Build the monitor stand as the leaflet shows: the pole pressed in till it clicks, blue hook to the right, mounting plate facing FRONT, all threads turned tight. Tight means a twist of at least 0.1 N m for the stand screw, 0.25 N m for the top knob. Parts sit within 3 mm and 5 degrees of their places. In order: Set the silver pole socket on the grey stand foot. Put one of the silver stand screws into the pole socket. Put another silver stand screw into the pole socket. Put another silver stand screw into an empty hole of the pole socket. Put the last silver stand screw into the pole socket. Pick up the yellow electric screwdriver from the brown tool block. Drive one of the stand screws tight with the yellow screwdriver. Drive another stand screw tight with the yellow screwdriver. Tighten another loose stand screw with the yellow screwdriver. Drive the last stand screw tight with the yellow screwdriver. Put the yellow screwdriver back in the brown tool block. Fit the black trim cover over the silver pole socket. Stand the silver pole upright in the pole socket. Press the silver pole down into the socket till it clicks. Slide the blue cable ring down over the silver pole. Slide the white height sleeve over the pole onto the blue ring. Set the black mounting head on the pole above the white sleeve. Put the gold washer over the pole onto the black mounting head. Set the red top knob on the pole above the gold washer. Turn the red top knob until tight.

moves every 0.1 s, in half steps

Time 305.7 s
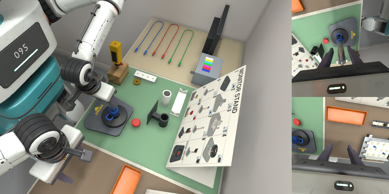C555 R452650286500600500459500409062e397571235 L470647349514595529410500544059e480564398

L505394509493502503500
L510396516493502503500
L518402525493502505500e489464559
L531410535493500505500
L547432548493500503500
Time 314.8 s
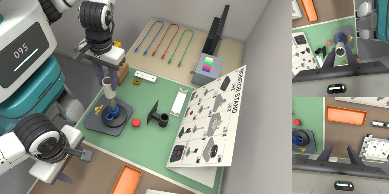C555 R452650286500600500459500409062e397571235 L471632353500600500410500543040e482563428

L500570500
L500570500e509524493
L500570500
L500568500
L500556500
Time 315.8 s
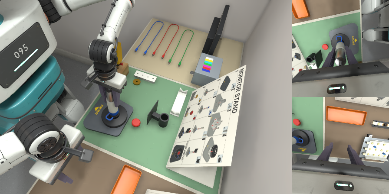C555 R451650286500600500459500409062e397571235 L471658353500600500410500543040e486575425

L500502500500500500500
hold
hold
L500502500500500500515
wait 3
L500500500
hold
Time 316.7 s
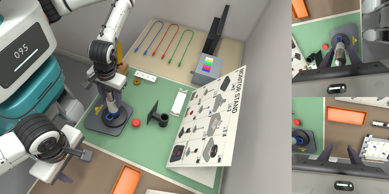C555 R452650286500600500459500409062e397571235 L471659353500600500410500543055e487575425

hold
L502486500500498500500
L503470505500494500500
L508454513500484500500
L516444527500472500506e484468534
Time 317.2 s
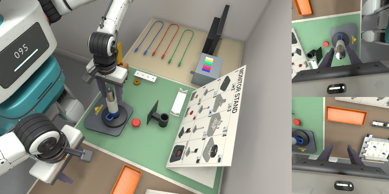C555 R452650286500600500459500409062e397571235 L473651355500600500406500535055e486573428

L530450541500464500500
L542464553500462500500
L554480555500462500500
L561492552502462500500
L566502543502462500500
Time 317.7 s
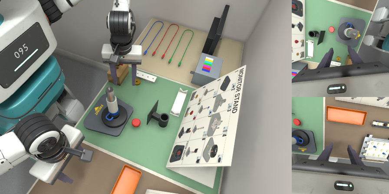C555 R452650286500600500459500409062e397571235 L484644368500600500400500503061e481570443

L569510535502464500500e494508525
L573518524500464500500e498506510
L575522510500462498500
L574526496500462498500
L570530481500462498500
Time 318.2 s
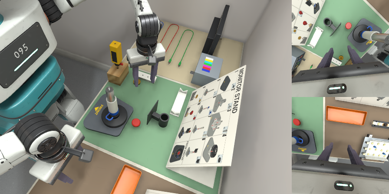C555 R452650286500600500459500409062e397571235 L506650372500600500407499464061e482574444

L566532468500462498500
L561532459500464498500
L555532450500464500500e517510434
L548534443500462500500
L540534440500462498500
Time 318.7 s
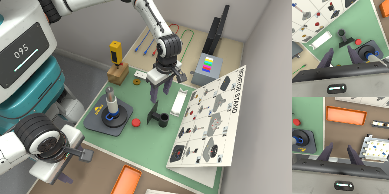C555 R452650286500600500459500409062e397571235 L522659359499600501426500433061e487578426

L534538439498464498500
L528544442498464498500
L520548449500466498500
L511544467500476498500
L504532486498488498500
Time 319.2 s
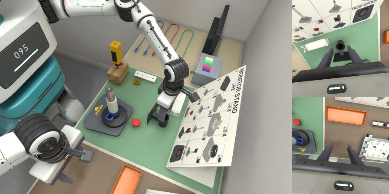C555 R452650286500600500459500409062e397571235 L527670347500600501448500415061e489586409

L502516498
hold
L500500500500500500500
hold
L500500500
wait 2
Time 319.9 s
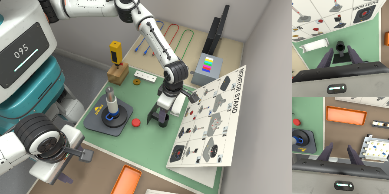C555 R452650286500600500459500409062e397571235 L527672347500600500448500414061e489587409

L500512500
L500524500
L500538500
L500546500e499516494
L500542500
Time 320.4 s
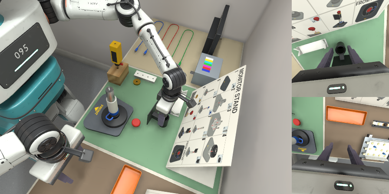C555 R452650286500600500459500409062e397572235 L527679347500600500448500414061e489591408

L500524498
L500512498
hold
hold
L500498500500500500460
L500498500500500500460
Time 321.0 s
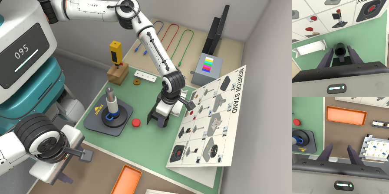C555 R452650286500600500459500409062e397572235 L527683347500600500448500414061e489593407

L500500500500500500460
hold
hold
L500500500500500500460
L500500500500500500490
L500500500500500500490
L500500500500500500490
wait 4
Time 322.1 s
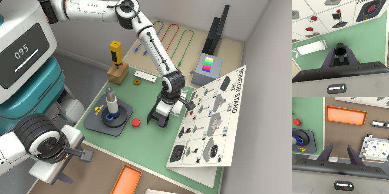C555 R452650286500600500459500409062e397572235 L527683347500600500448500414043e489593407

L500486502
L497470504
L494446515500498500500
L483426528
L473414540500498500500e496442560
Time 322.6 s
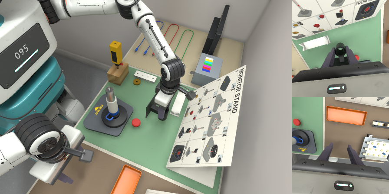C555 R452650286500600500459500409062e397572235 L525670351501600500449500414043e489586413

L464412547500496502500e492442565
L456416546e486446565
L451420543502496502500e483452558
L448420536502496502500e480454551
L447420530502496502500
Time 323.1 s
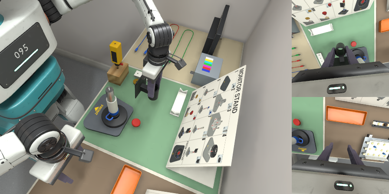C555 R452650286500600500459500409062e397571235 L512647363501600500452500412043e485572431

L448428522
L449434514502498502500
L442430507500496502500
L433424501e477458515
L426424492500496500500
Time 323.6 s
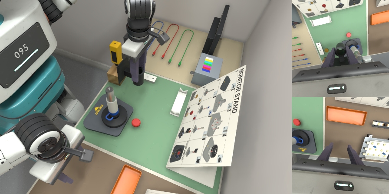C555 R452650286500600500459500409062e397571235 L496628365501600500455500411043e479562438

L422432481
L424452470502498502500
L429472464502498502500
L448492469500498502500
L469506481e497488483
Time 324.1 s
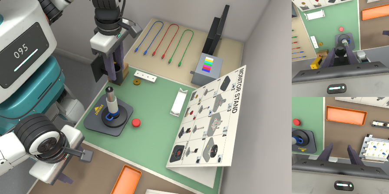C555 R451650286500600500459500409062e397571235 L478619358501600500457500410043e476554433

L487508492
L496502497
hold
hold
hold
L489504494500498500500
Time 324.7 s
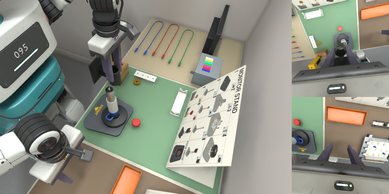C555 R452650286500600500459500409062e397571235 L477620357500600500457500410043e476553432

L478508486
L473514481500498498500
L474522484
L483530491
L494530497
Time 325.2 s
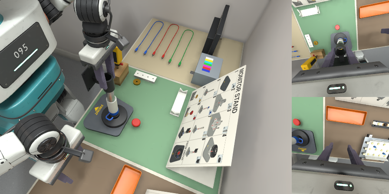C555 R452650286500600500459500409062e397571235 L471626353501600500459500409043e476553428

L500526500
L500524500
L500538500
L500552500e509514495
L500552500
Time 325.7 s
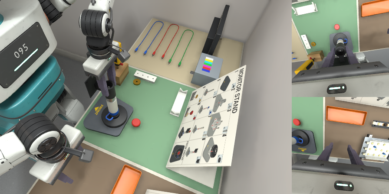C555 R452650286500600500459500409062e397571235 L472636353501600500459500409043e479556427

L500544500
L500530500
L500518500
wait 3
L500502500500500500513
hold
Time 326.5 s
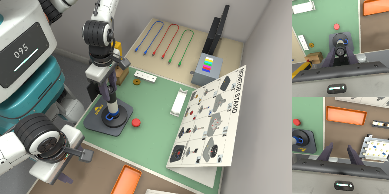C555 R452650286500600500459500409062e397571235 L472643353501600500459500409043e480559426

hold
hold
hold
hold
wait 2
L500488500500498500500
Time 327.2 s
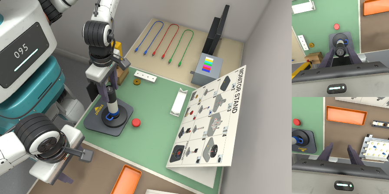C555 R452650286500600500459500409062e397571235 L472643353501600500459500409056e480559426

L500470502500496502500
L501446506501486504500
L504430513503476505494e480470513
L510436528503470507500
L517452545501470506500
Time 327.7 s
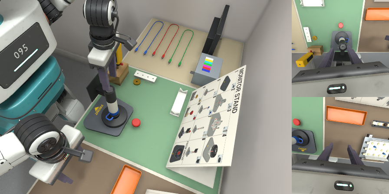C555 R451650286500600500459500409062e397571235 L473628358497600501477500403056e477554431

L526484563501468508500
L533512574503466509500
L532534576503466509500e491530569
L531546574501466508500e487532569
L529554570501464508500
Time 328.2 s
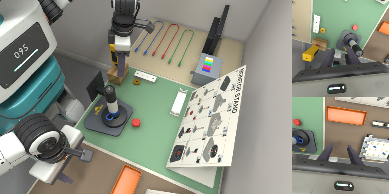C555 R452650286500600500459500409062e397571235 L481634377489599498509499400050e474561450

L530558566501464508500
L529560561499466508500
L527562561499466506500
L525564557499466506500
L526566553497466506500
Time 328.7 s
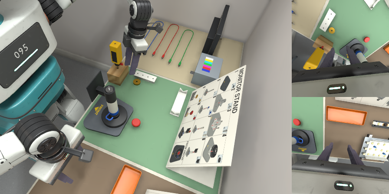C555 R452650286500600500459500409062e397571235 L489652394482598492541500409050e469574465

L524570550497466506500
L523572548497464508500
L521576544495464507500
L520580538495466505500e481552527
L514582527495466503500
